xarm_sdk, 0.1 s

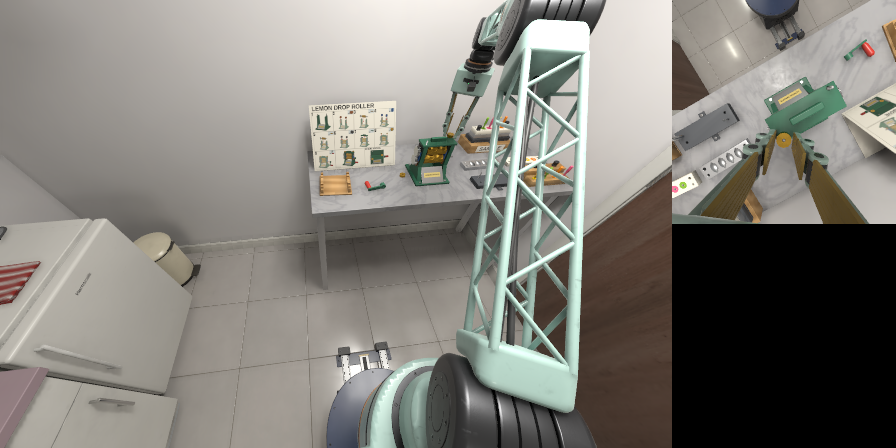R 977 -427 217, 0 0 -100, 61 79 0, 33. Base. Camera 57 201 741, 64 -8 -76, -12 -99 0
arm.set_servo_cartesian([977.0, -427.2, 216.5, -180.0, -0.2, 142.6])
arm.set_gripper_position(158)
base.move(0.0, 0.0, 0.0)

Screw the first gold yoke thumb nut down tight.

arm.set_servo_cartesian([976.8, -427.2, 216.8, -180.0, -0.2, 142.5])
arm.set_gripper_position(62)
base.move(-0.1, 0.0, 0.0)
